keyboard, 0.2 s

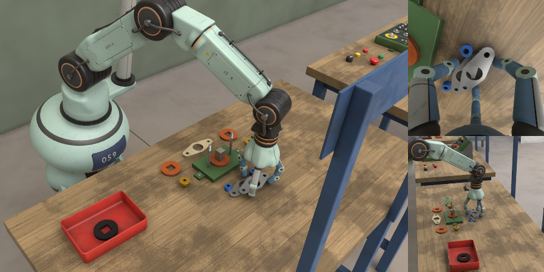R 179 773 799, -3 100 4, 68 5 -74, 71, tips 0 -44 147, 38 22 147, -38 22 146. Base. Camera 791, 3 61 79, 100 -5 0

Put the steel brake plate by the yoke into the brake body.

> a2 f1 w1 k1 q1 l1
